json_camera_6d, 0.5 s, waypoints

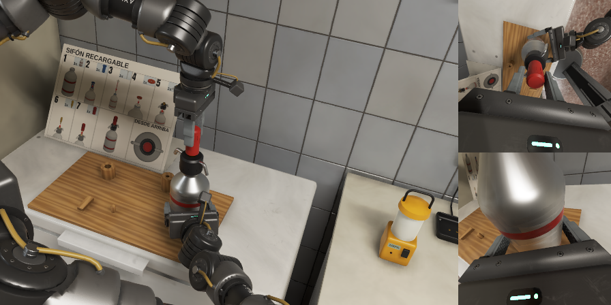R -102 136 1105, -20 -31 93, 98 -2 20, 96. L -79 -38 979, -10 81 58, -34 52 -78, 39. Base. Camera 842, 10 -81 -58
{"right": {"position": [-0.102, 0.136, 1.105], "rotation": [0.043, -0.949, -0.312, 0.979, -0.022, 0.202], "gripper": 0.096}, "left": {"position": [-0.079, -0.038, 0.979], "rotation": [0.935, 0.274, -0.225, -0.342, 0.524, -0.780], "gripper": 0.039}, "base": [0.000, 0.000, 0.000]}

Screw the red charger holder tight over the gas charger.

{"right": {"position": [-0.102, 0.136, 1.105], "rotation": [0.043, -0.949, -0.312, 0.979, -0.022, 0.202], "gripper": 0.086}, "left": {"position": [-0.080, -0.038, 0.979], "rotation": [0.715, -0.349, 0.605, 0.692, 0.477, -0.542], "gripper": 0.039}, "base": [0.000, 0.000, 0.000]}
